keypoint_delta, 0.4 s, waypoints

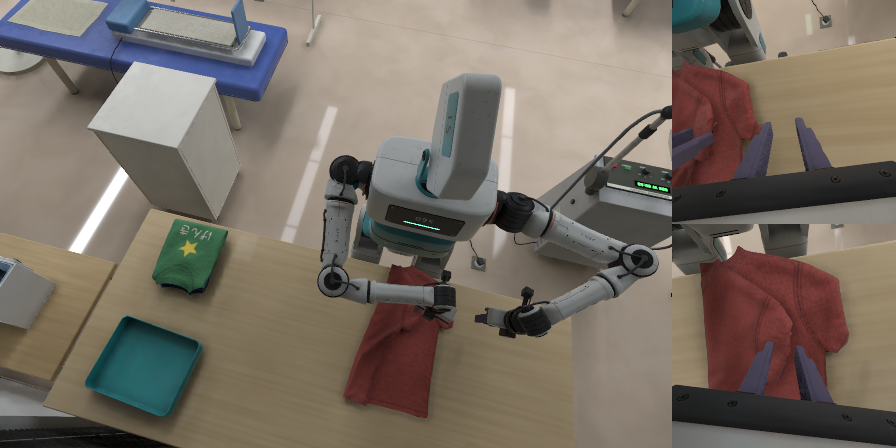R 318 1263 321, 1 99 10, 86 4 -51, 34. L 506 1221 284, -8 97 23, 97 14 -21, 37. Base. Camera 2100, 2 89 46, 100 -2 0

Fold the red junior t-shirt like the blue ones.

R500529506510498513505498505 L500500500 B500500500
